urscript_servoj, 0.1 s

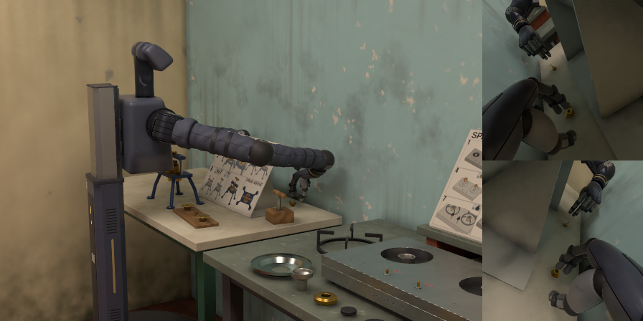R joints 73 40 -83 57 132 -76 -90, 588 -214 812, -5 22 -97, -8 97 22, 34, tips 15 22 124, 24 72 125, 7 72 125, -10 41 66, -21 39 60. L joints 64 41 -74 83 114 -56 -60, 550 99 813, -1 -22 -98, -8 97 -22, 35, tips 15 -22 124, 24 -71 126, 6 -72 125, -10 -40 66, -21 -39 59. Torso joints 615. Base. Camera -721 -2600 1482, 40 90 -19, 91 -41 -1
servoj([1.2698, 0.7028, -1.4480, 0.9887, 2.3096, -1.3217, -1.5668]) # right
rq_move(164) # right
set_thumb([0.015, 0.022, 0.124]) # right
set_index([0.024, 0.072, 0.125]) # right
set_middle([0.007, 0.072, 0.125]) # right
set_ring([-0.010, 0.041, 0.066]) # right
set_little([-0.021, 0.039, 0.060]) # right
servoj([1.1246, 0.7142, -1.2951, 1.4400, 1.9912, -0.9803, -1.0554]) # left
rq_move(163) # left
set_thumb([0.015, -0.022, 0.124]) # left
set_index([0.024, -0.071, 0.126]) # left
set_middle([0.006, -0.072, 0.125]) # left
set_ring([-0.010, -0.040, 0.066]) # left
set_little([-0.021, -0.039, 0.059]) # left
set_torso([0.615])
set_base([0.000, 0.000, 0.0000])

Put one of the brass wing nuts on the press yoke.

servoj([1.2650, 0.6905, -1.4464, 0.9866, 2.3093, -1.3172, -1.5574]) # right
rq_move(163) # right
servoj([1.1240, 0.7148, -1.2945, 1.4396, 1.9920, -0.9805, -1.0568]) # left
set_index([0.024, -0.072, 0.126]) # left
set_little([-0.021, -0.039, 0.060]) # left
set_base([0.000, 0.000, 0.0002])
